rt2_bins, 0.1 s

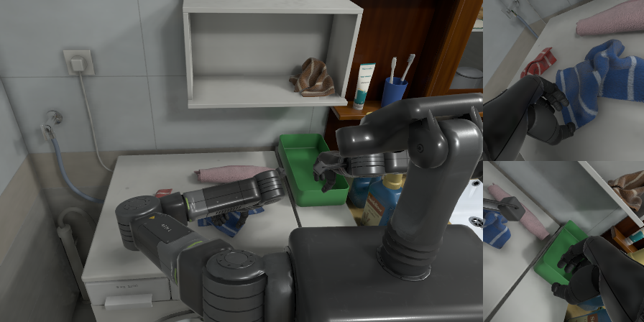R 470 -40 163, 20 4 -98, 96 19 20, 26, tips 15 27 125, 21 67 126, 4 67 125, -12 68 122, -28 70 109. L 452 209 40, 3 4 -100, -60 -80 -5, 29, tips 15 -25 124, 21 -69 125, 4 -69 125, -13 -69 122, -28 -71 109. Base. Camera -301 249 786, 81 -7 -58, -6 -100 3

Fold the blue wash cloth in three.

0 128 128 128 128 128 128 187 128 128 128 128 128 128 128 128 128 128 128 128 128 128 128 129 128 125 128 128 128 178 128 128 128 128 128 128 128 128 128 128 128 128 128 128 128 128 128 128
